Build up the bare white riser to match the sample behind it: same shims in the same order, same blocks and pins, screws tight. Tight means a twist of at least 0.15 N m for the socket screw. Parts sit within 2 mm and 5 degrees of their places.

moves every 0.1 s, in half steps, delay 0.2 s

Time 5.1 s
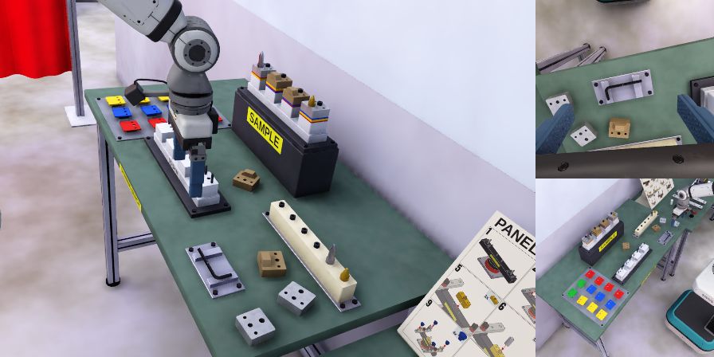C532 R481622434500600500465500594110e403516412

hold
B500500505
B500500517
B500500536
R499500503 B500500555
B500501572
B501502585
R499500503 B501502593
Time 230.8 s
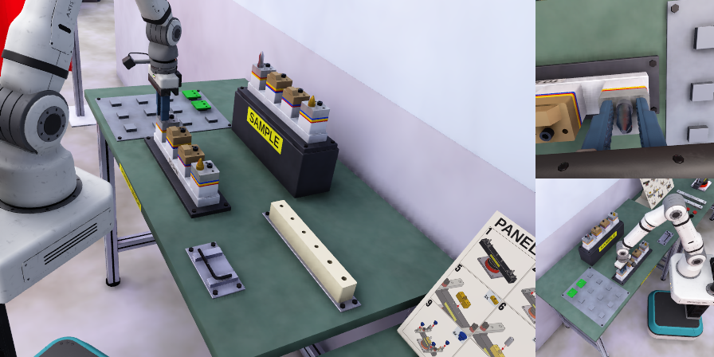C532 R450653553500600500454500589024e424524498

R480410490
R465426481
R456450477
R458468478
R471482485
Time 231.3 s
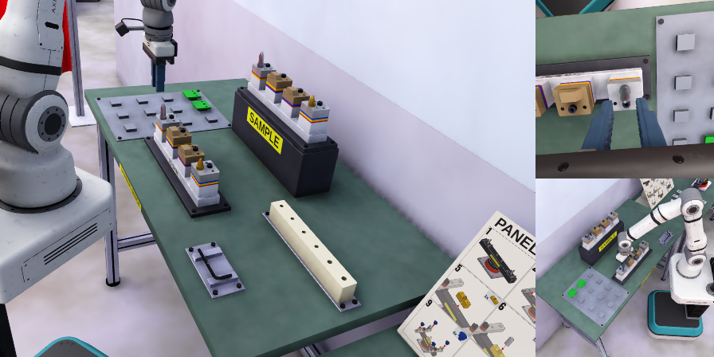C532 R446632551500600500454500589024e416517483

R485492492
R494498496
hold
hold
hold
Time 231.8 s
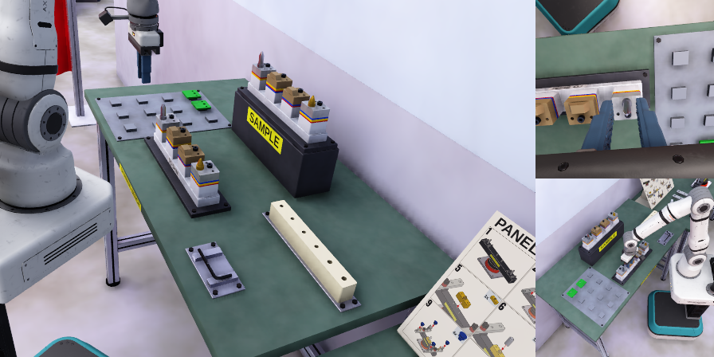C532 R439627547500600500454500589024e412514476

hold
hold
hold
hold
hold
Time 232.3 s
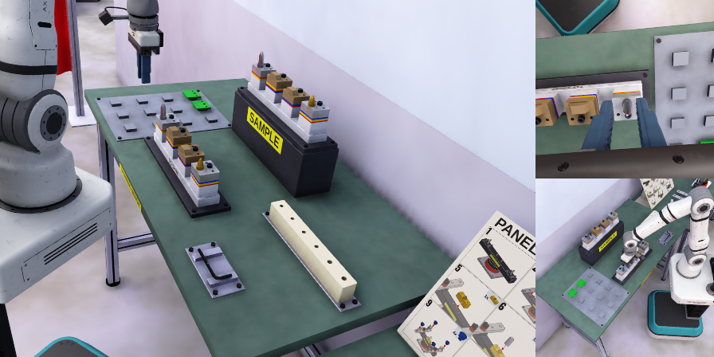C532 R439627547500600500454500589024e412514476

hold
hold
hold
hold
hold
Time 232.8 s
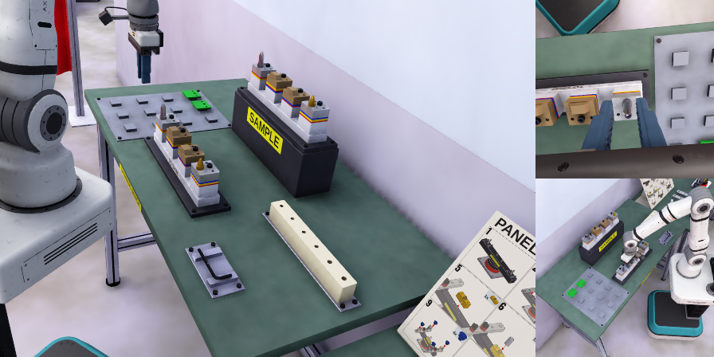C532 R439627547500600500454500589024e412514476

done
